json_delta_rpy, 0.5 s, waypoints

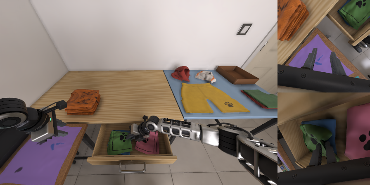R 361 56 742, -1 62 -79, 1 -79 -62, 12. L 322 338 928, 27 0 -96, -82 -52 -23, 36. Base. Head 0 42. Camera 124 0 1328, 74 0 -67, 0 -100 0

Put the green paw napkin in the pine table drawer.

{"right": {"position": {"x": -0.1, "y": -28.4, "z": 26.2}, "rotation": {"roll": 0.2, "pitch": 0.0, "yaw": 0.0}, "grip": 0.22}, "left": {"position": {"x": 0.0, "y": 0.0, "z": -0.1}}, "base": {"forward": -0.1, "left": 0.0, "turn_left": 0.0}, "head": {"pan": -0.1, "tilt": 0.0}}
